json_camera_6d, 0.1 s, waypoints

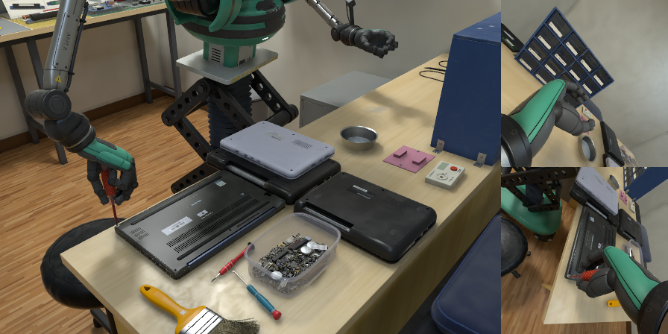R -270 59 880, -9 92 38, 86 -12 50, 9, tips 16 33 124, 24 58 126, 6 56 125, -10 43 56, -22 42 51. L 374 -357 1317, -19 52 -83, -98 -5 20, 42, tips 15 -18 124, 23 -75 126, 6 -75 125, -10 -40 66, -21 -39 60. Base. Camera 584, -2 -86 -51
{"right": {"position": [-0.270, 0.059, 0.880], "rotation": [-0.500, -0.373, 0.782, 0.861, -0.116, 0.495], "gripper": 0.009, "thumb": [0.016, 0.033, 0.124], "index": [0.024, 0.058, 0.126], "middle": [0.006, 0.056, 0.125], "ring": [-0.010, 0.043, 0.056], "little": [-0.022, 0.042, 0.051]}, "left": {"position": [0.374, -0.357, 1.317], "rotation": [-0.058, -0.850, -0.524, -0.979, -0.054, 0.195], "gripper": 0.042, "thumb": [0.015, -0.018, 0.124], "index": [0.023, -0.075, 0.126], "middle": [0.006, -0.075, 0.125], "ring": [-0.010, -0.040, 0.066], "little": [-0.021, -0.039, 0.060]}, "base": [0.000, 0.000, 0.000]}

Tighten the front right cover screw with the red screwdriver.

{"right": {"position": [-0.271, 0.061, 0.881], "rotation": [-0.180, -0.439, 0.880, 0.974, 0.043, 0.221], "gripper": 0.001, "thumb": [0.018, 0.050, 0.118], "index": [0.022, 0.049, 0.122], "middle": [0.006, 0.051, 0.122], "ring": [-0.010, 0.044, 0.056], "little": [-0.021, 0.042, 0.050]}, "left": {"position": [0.373, -0.357, 1.316], "rotation": [-0.058, -0.850, -0.524, -0.979, -0.054, 0.195], "gripper": 0.042, "thumb": [0.015, -0.018, 0.125], "index": [0.023, -0.075, 0.126], "middle": [0.006, -0.075, 0.125], "ring": [-0.010, -0.041, 0.066], "little": [-0.021, -0.039, 0.060]}, "base": [0.000, 0.001, -0.001]}
